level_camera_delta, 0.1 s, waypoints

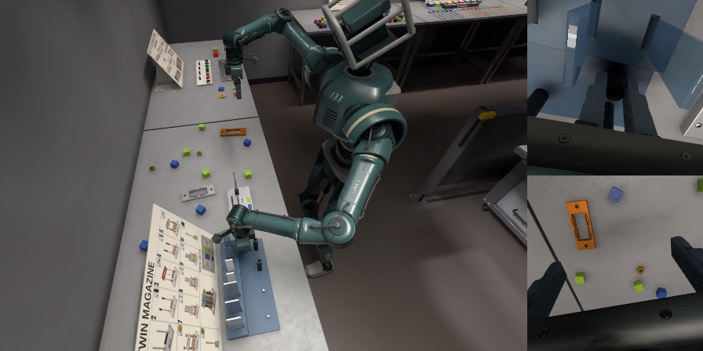R -125 592 1061, 0 100 0, 18 0 -98, 110. L -86 886 442, 1 100 0, -19 0 98, 17. Base. Camera 919, -1 74 67, 100 1 0

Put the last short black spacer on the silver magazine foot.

R500500500 L499453515500500500495 B500500500
